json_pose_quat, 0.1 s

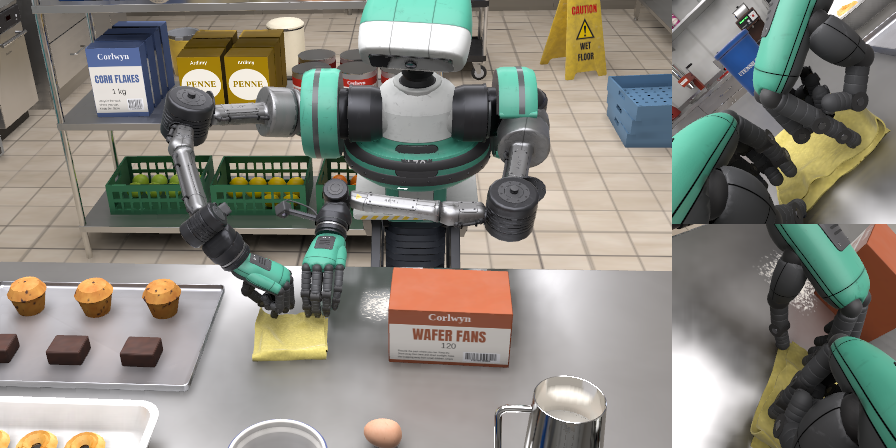R 503 -259 23, -1 -1 -100, -10 100 -1, 0, tips 21 44 80, 18 48 125, 6 44 74, -10 40 66, -23 38 60. L 489 -187 26, 40 -4 -92, -91 9 -40, 20, tips 15 -30 124, 21 -64 126, 4 -65 126, -13 -64 122, -27 -67 109. Camera 1702 -12 872, -87 -9 -48, -8 100 -4
{"right": {"position": [0.503, -0.259, 0.023], "rotation": [0.003, 0.048, -0.999, 0.004], "gripper": 0.000, "thumb": [0.021, 0.044, 0.080], "index": [0.018, 0.048, 0.125], "middle": [0.006, 0.044, 0.074], "ring": [-0.010, 0.040, 0.066], "little": [-0.023, 0.038, 0.060]}, "left": {"position": [0.489, -0.187, 0.026], "rotation": [0.136, -0.657, 0.726, -0.153], "gripper": 0.020, "thumb": [0.015, -0.030, 0.124], "index": [0.021, -0.064, 0.126], "middle": [0.004, -0.065, 0.126], "ring": [-0.013, -0.064, 0.122], "little": [-0.027, -0.067, 0.109]}}

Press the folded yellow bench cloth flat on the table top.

{"right": {"position": [0.503, -0.260, 0.021], "rotation": [0.003, 0.047, -0.999, 0.004], "index": [0.017, 0.048, 0.125], "middle": [0.006, 0.044, 0.075], "ring": [-0.010, 0.040, 0.067]}, "left": {"position": [0.489, -0.187, 0.023], "rotation": [0.135, -0.657, 0.726, -0.154], "thumb": [0.015, -0.029, 0.124], "index": [0.021, -0.065, 0.126], "little": [-0.028, -0.067, 0.109]}}
